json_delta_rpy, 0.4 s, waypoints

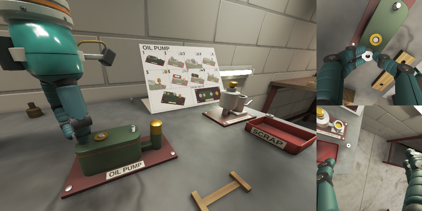R 474 -410 1134, 53 -20 -82, 51 -70 50, 126, tips 0 -75 146, 12 74 147, -12 74 147. L 346 129 911, 0 0 -100, -68 -73 0, 9, tips 0 13 145, 12 -13 146, -12 -14 146. Base. Camera 197 -2 1022, 92 -1 -39, -2 -100 0

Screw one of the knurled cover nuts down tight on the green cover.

{"right": {"position": {"x": 0.5, "y": 0.5, "z": -0.8}, "rotation": {"roll": 0.0, "pitch": 0.1, "yaw": 0.0}, "thumb": {"thumb_x": 0.0, "thumb_y": 0.1, "thumb_z": 0.0}, "index": {"index_x": 0.0, "index_y": -0.1, "index_z": 0.0}, "middle": {"middle_x": 0.0, "middle_y": -0.1, "middle_z": 0.0}}, "left": {"position": {"x": 1.3, "y": 3.9, "z": 0.7}, "rotation": {"roll": 0.5, "pitch": 0.1, "yaw": -49.2}, "grip": 0.00, "thumb": {"thumb_x": 0.0, "thumb_y": -22.3, "thumb_z": -12.0}, "index": {"index_x": 0.0, "index_y": 15.2, "index_z": -6.5}, "middle": {"middle_x": 0.0, "middle_y": 16.0, "middle_z": -6.8}}, "base": {"forward": 0.0, "left": -0.1, "turn_left": 0.0}}
